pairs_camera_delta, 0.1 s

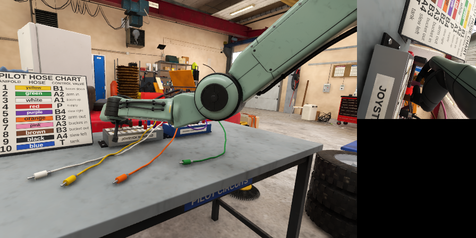R -261 11 828, 25 23 94, -93 -22 30, 1, tips 22 41 128, 24 69 130, 8 54 76, -13 52 68. Camera 1100, 4 -98 -18

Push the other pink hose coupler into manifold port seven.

position x=+0 y=+3 z=+1 grip=-1 thumb thumb_x=+4 thumb_y=+22 thumb_z=-12 index index_x=+4 index_y=-19 index_z=-12 middle middle_x=+0 middle_y=+0 middle_z=+0 ring ring_x=+0 ring_y=+0 ring_z=+0
